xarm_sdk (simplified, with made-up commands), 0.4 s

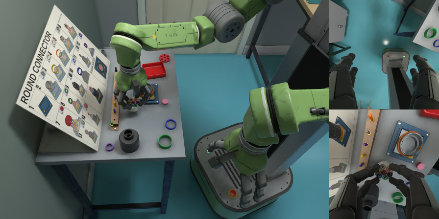R 532 -167 70, 1 0 -100, -100 0 -1, 20, tips 19 -17 145, 18 19 146, -18 19 146, -18 -20 146. L 403 201 176, 0 0 -100, 0 -100 0, 126, tips 18 74 147, 18 -74 147, -18 -74 147, -18 74 147. Base. Camera 667 343 749, -26 -52 -81, -92 40 4
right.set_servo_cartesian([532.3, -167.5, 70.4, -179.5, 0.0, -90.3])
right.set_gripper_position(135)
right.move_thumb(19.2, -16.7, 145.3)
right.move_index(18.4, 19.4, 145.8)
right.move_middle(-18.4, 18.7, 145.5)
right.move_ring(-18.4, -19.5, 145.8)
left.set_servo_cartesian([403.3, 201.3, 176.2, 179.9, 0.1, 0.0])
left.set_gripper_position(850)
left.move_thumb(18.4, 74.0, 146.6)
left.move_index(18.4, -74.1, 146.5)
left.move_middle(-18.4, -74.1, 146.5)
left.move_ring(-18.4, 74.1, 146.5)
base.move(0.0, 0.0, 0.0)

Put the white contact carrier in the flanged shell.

right.set_servo_cartesian([489.1, -207.9, 89.4, -180.0, 0.1, -135.9])
right.set_gripper_position(32)
right.move_thumb(18.1, -7.1, 141.7)
right.move_index(18.4, 2.4, 138.8)
right.move_middle(-18.4, 3.4, 139.9)
right.move_ring(-18.4, -3.0, 139.3)
left.set_servo_cartesian([403.3, 201.2, 176.2, 180.0, 0.0, 0.0])
base.move(0.1, 0.1, 0.0)
